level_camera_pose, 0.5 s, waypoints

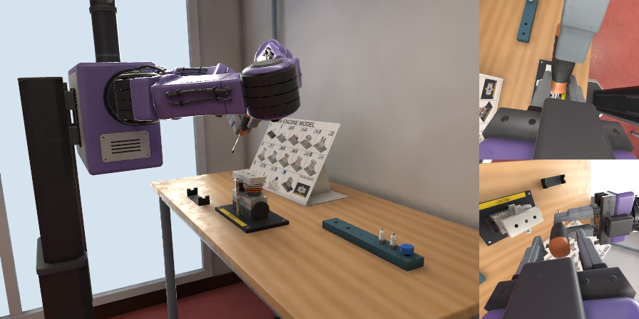R 24 95 1140, -30 71 64, -30 -71 64, 56. L 4 137 1185, 30 73 -61, -90 0 -43, 27. Base. Camera 416, -1 19 98, 100 4 0
R506524535470571564470429564056 L501534546530573439410500457027 B500500500

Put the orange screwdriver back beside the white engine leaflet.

R530521513499584554498446584056 L504549563550585483468500405018
